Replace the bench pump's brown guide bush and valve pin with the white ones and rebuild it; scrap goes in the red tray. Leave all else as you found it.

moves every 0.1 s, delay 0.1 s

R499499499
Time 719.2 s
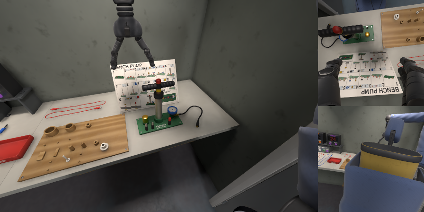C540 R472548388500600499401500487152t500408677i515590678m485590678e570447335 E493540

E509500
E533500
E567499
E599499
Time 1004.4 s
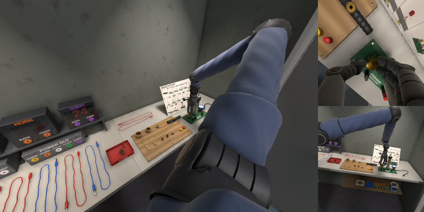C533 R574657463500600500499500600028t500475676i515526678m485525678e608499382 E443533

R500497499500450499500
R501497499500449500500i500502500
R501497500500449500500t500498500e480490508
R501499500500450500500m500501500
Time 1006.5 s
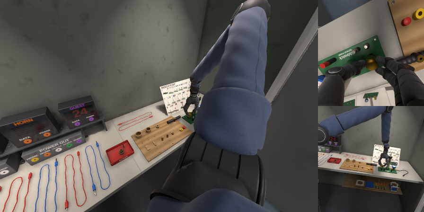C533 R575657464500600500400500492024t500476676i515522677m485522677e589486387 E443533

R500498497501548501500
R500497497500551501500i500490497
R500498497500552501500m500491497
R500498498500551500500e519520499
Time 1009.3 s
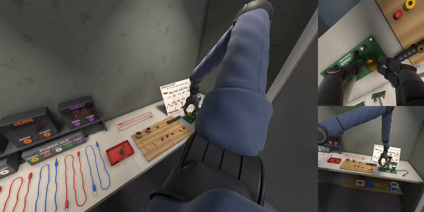C533 R575657464501600500400501492036t500470677i515528678m485528678e589486387 E443533

R500499499501491500500
hold
hold
Rt500501500i500499500m500499500
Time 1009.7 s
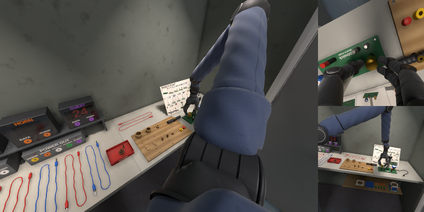C533 R575658464501600501401501484036t500470677i515528678m485528678e588486387 E443533

Rt500509500i500490500m500491500
Rt500502500i500498500m500499500
Rt500507498i500494499m500495499
Rt500500499i500499500m500495500
Ri500499500m500495500
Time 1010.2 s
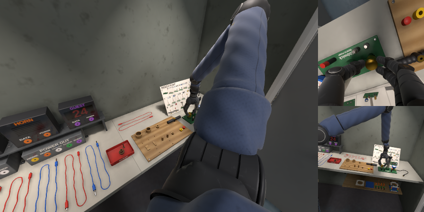C533 R575658464501600501401501484027t500474676i515524678m485524678e588486387 E443533

Rm500500501
Rt500506499i500496499m500499499
Rt500511497i500492498m500495498
R501498498500513500500t500507498i500495498m500497498
R500497498500534501500t500507498i500494498m500496498
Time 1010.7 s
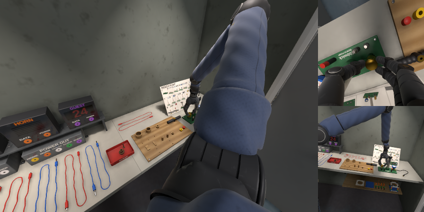C533 R575658464501600501401501487024t500475676i515522678m485522678e589486387 E443533

R500497497500548501500t500508498i500493498m500494498
R501497497500552501500t500510497i500492498m500493498e522519498
R500498497500551500500t500512496i500490497m500491497
R499497497500551500500t500513495i500489496m500490496
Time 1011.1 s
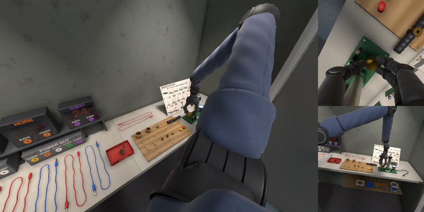C533 R575658463500600500416500555024t500476676i515523678m485522678e599492384 E443533

R499497497500550501500t500512495
R499498497500550501500t500513495i500487495m500488496e516520499
R499497498500550500500i500487496
R499497498500550500500
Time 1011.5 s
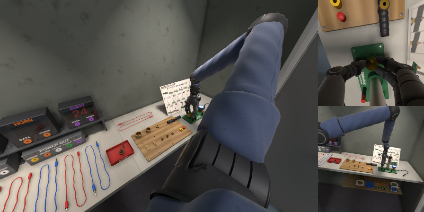C533 R574658463500600500478500598023t500477676i515522678m485522677e607499382 E443533

R499497498500546501500
R500497498500527500500
R500497498500509500500
hold
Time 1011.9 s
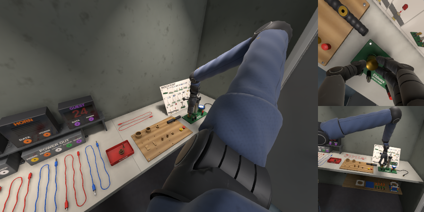C533 R574658463500600500530500595023t500477676i515523678m485522678e611503381 E443533

hold
R501497498500498500500t500509497i500491497m500491498
R501497498500495500500t500503499i500497499m500497499
R501496498500489499500t500499500i500501500m500501500
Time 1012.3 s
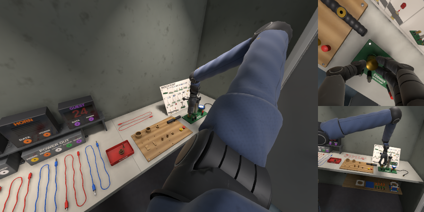C533 R574658463500600500530500596023t500477676i515523678m485522678e611503381 E443533

R501496498500480499500t500498500i500502500m500502500
R501496499500466500500t500496500i500503500m500503500e487492506
R501495499500454500500t500496500i500503500m500503500e483488507
R501496499500449499500e482488508
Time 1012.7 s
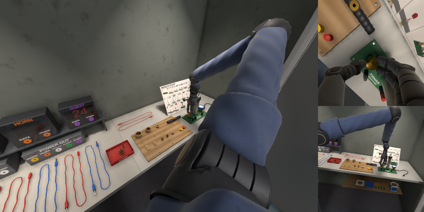C533 R574657463500600500490500600030t500474676i515526679m485525678e607498382 E443533

R501497499500449500500t500499500e482490508
R501498500500450500500t500499500
R501499500500450500500i500501499m500501499
R500499500500449500500m500501500e478492510
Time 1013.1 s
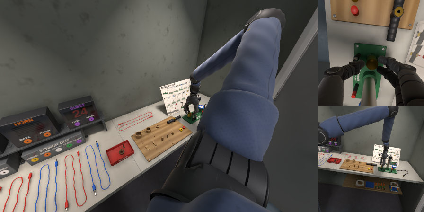C533 R575657463500600500423500564034t500472676i515528679m485527678e599492384 E443533

R500500500500449499500t500499500
R500500499501455499500
R500500499501464500500
R501499499500477500500
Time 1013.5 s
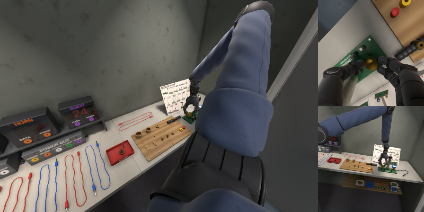C533 R575657464501600500400501498035t500471676i515529678m485528678e590487387 E443533

R501499499500491500500
hold
hold
Rm500499500
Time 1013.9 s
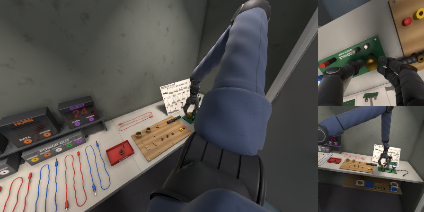C533 R575658464501600500401501484036t500471676i515529678m485528678e589486387 E443533

Rt500508500i500491500m500491500
Rt500511500i500488500m500488500
Rm500494500
Rt500501499i500501499m500499499
Rt500506497i500498498m500495497
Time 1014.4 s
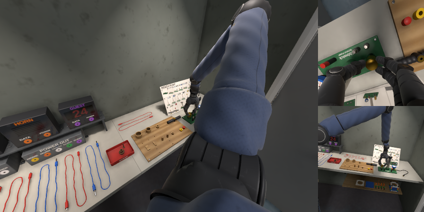C533 R575658464501600500401501484025t500475677i515522679m485523679e589486387 E443533

Rt500512494i500494496m500491495
R500498498500513500500i500493497e504509503
R500497498500534501500t500514495i500491497m500489497
R500497497500548501500e523518497
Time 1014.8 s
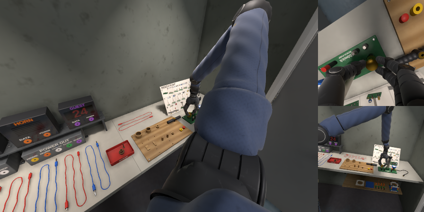C533 R575658463500600500400500508023t500476676i515522677m485522677e592488386 E443533

R500497497501552501500
R500497497500552500500
R499497497500551500500m500488496e518520499
R499497498500550500500
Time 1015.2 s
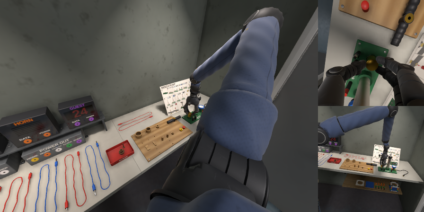C533 R575658463501600501436500577023t500477676i515522677m485523678e602494383 E443533

R499497498500549501500
R499497498500549501500e515519500
R499497498500550501500
R499497498500546500500
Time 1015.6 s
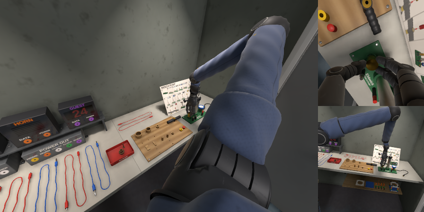C533 R574658463500600500506500600023t500477676i515523677m485523678e610501382 E443533

R500497498500528500500
hold
hold
Rt500511496
